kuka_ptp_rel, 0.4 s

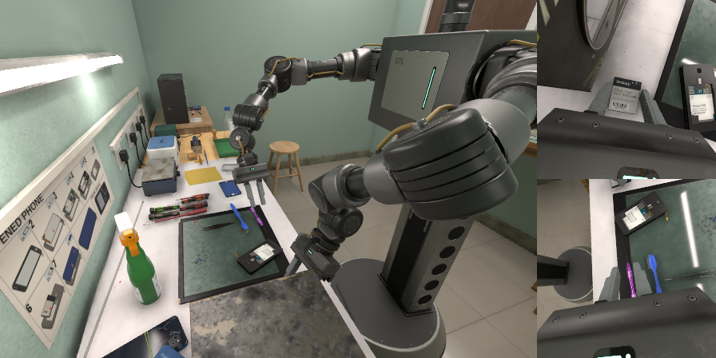R joints 87 11 -120 72 -30 29 -122, 567 2 83, -15 56 -81, 97 25 -1, 24. L joints 82 31 -125 111 -57 -52 4, 518 281 17, 52 17 -84, 30 -95 0, 49. Torso joints 740. Camera 636 651 521, -14 -87 -48, -99 16 0

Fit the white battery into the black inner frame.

R: PTP_REL {A1 1.52, A2 1.36, A3 1.95, A4 1.79, A5 -4.62, A6 -2.27, A7 9.24}
R: GRIP(64.0)
L: PTP_REL {A1 3.40, A2 -3.39, A3 1.56, A4 6.09, A5 -13.43, A6 1.83, A7 16.18}
L: GRIP(47.1)
